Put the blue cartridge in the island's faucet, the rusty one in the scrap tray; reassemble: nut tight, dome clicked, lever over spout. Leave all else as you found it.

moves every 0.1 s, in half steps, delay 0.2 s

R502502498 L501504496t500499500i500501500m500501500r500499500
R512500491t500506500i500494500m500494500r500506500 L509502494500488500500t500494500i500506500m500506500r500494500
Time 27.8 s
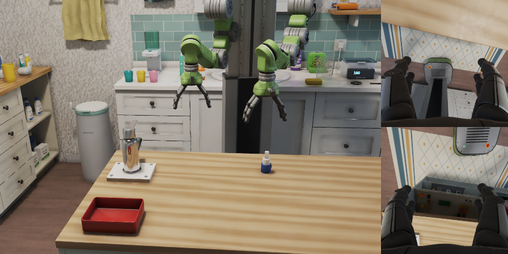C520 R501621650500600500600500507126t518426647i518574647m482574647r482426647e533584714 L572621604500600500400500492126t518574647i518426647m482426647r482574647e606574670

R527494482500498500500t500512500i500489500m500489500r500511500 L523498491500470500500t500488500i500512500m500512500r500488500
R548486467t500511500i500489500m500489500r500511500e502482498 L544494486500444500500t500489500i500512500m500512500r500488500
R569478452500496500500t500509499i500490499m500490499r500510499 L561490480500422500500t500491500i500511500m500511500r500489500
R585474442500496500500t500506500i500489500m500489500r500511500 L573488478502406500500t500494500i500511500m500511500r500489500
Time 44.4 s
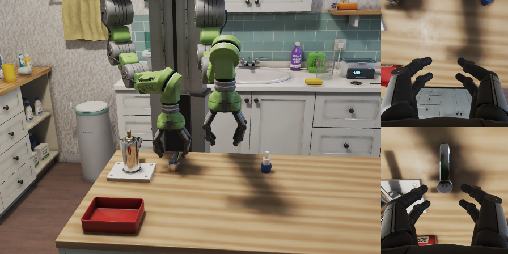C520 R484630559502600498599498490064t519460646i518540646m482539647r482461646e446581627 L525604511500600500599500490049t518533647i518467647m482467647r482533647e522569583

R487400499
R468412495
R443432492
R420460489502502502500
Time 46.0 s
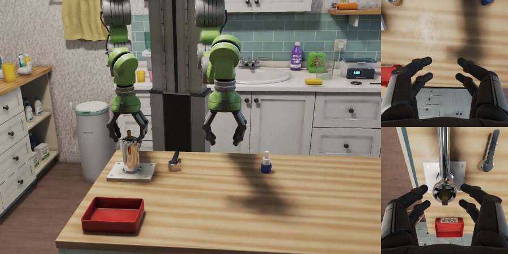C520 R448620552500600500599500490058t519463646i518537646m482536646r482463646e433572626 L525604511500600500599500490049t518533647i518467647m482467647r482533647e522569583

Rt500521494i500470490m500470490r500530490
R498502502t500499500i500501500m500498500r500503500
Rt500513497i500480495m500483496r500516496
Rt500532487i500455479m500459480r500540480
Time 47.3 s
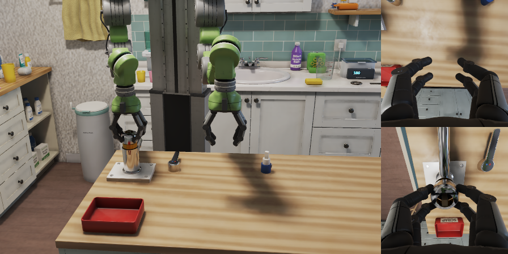C520 R448615552500600499599500490040t520473645i518529645m482522645r482480645e433569626 L525604511500600500599500490049t518533647i518467647m482467647r482533647e522569583

R500454500
R500476502
hold
hold
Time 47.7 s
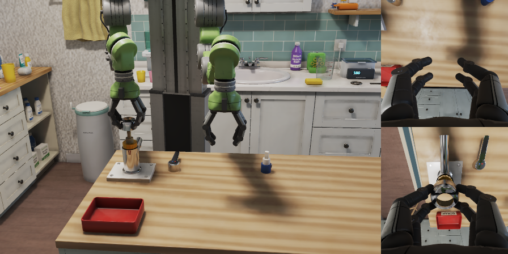C520 R447604552500600499599500490040t520473645i518529645m482522645r482480645e433563625 L525604511500600500599500490049t518533647i518467647m482467647r482533647e522569583

hold
R519502494
R541504483
R567506471
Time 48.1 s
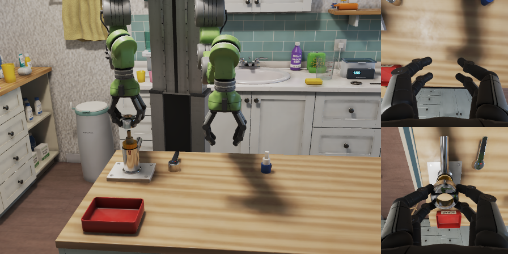C520 R449604551500600500599500490040t520473645i518529645m482522645r482480645e434563624 L525604511500600500599500490049t518533647i518467647m482467647r482533647e522569583

R584508463500500498500
R591508457e544486451
R591514459498500498500
R582530463
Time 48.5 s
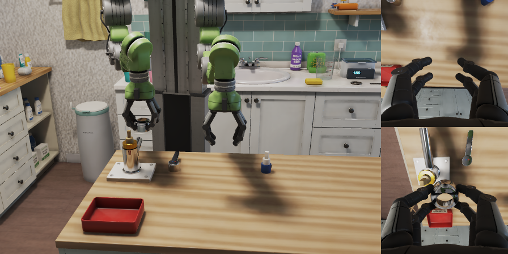C520 R465605544500600501599500490040t520473645i518529645m482522645r482480645e442562615 L525604511501600500599500490049t518533647i518467647m482467647r482533647e522569583

R569550470
R547574481
R526592490
R508602498
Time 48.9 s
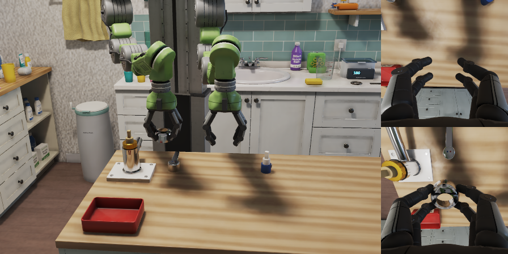C520 R480615537500600500599500490040t520473645i518529645m482522645r482480645e450563607 L525604511500600500599500490049t518533647i518467647m482467647r482533647e522569583

R500602502
R498600502
R498590502
R498570502
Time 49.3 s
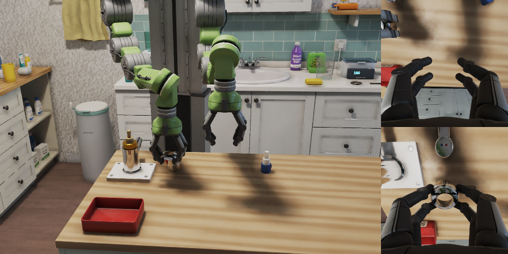C520 R481636536500600500599500490040t520473645i518529645m482522645r482480645e451571607 L525604511500600500599500490049t518533647i518467647m482467647r482533647e522569583

R498552502i501439454m501445456r501552458
R498536502
R497528503t498537482i501448470m501454471r501544472
R498516502t499514496i500479495m500481494r500517494
